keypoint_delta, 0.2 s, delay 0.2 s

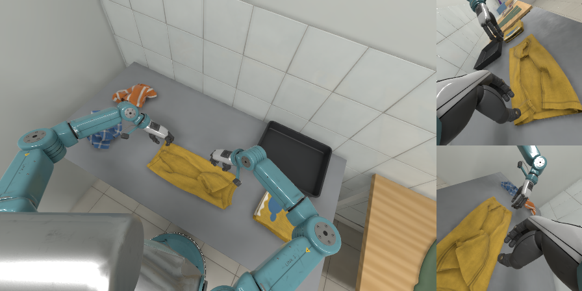R 64 779 324, 0 100 0, -81 0 58, 27, tips 16 25 124, 21 68 126, 4 68 125. L -200 829 454, 0 100 -1, -99 0 10, 28, tips 15 -25 124, 21 -68 125, 4 -69 125. Base. Camera 1692, 6 88 47, 100 -7 0

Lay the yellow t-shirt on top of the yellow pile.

R500500500504500497497500503t500499500i500500500m500500500 L539500492500500504499500497t500500501i500500500m500500500 B506498541
